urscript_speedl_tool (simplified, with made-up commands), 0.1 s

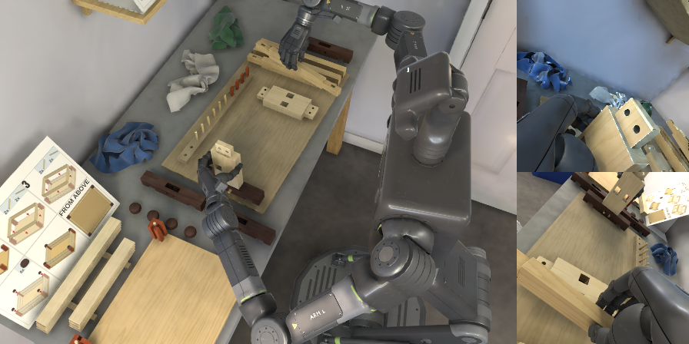R 95 1093 1165, -1 100 1, -60 0 -80, 15, tips 16 32 124, 21 62 126, 4 61 125, -13 61 121, -28 59 109. L -127 1065 749, 47 27 84, 87 1 -48, 74, tips 16 -3 124, 21 -92 126, 5 -92 125, -12 -92 122, -28 -90 109. Base. Camera 1223, -3 83 55, 100 3 0

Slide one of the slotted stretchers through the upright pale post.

right: speedl(in_tool([0.095, 0.095, -0.037, 0.00, 0.01, 0.67]), a=5)
right: rq_move(255)
right: set_thumb([0.000, 0.000, 0.000])
right: set_index([0.000, 0.000, 0.000])
right: set_middle([0.000, 0.000, 0.000])
right: set_ring([0.000, 0.000, 0.000])
right: set_little([0.000, 0.000, 0.000])
left: speedl(in_tool([0.000, 0.000, 0.000, 0.00, 0.00, 0.00]), a=5)
left: rq_move(97)
left: set_thumb([0.000, 0.000, 0.000])
left: set_index([0.000, 0.000, 0.000])
left: set_middle([0.000, 0.000, 0.000])
left: set_ring([0.000, 0.000, 0.000])
left: set_little([0.000, 0.000, 0.000])
set_base([0.000, 0.000, 0.00])
